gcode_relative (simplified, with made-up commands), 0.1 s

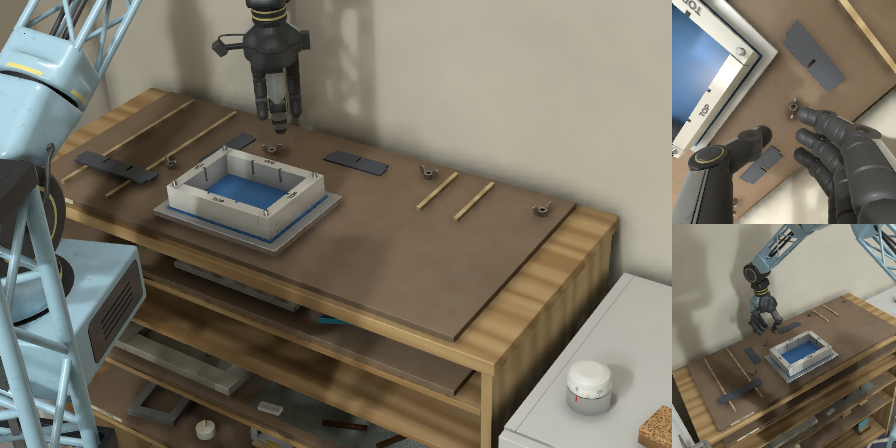R 834 -82 101, -1 0 -100, 95 32 -1, 30, tips 0 -28 176, 30 25 178, 0 26 179, -30 25 178. Camera -851 -687 1010, 80 25 -54, 25 -97 -6

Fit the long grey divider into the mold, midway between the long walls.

G91 G1 X-0.8 Y-20.2 Z-1.9 A0.0 B0.0 C7.4 S30.1
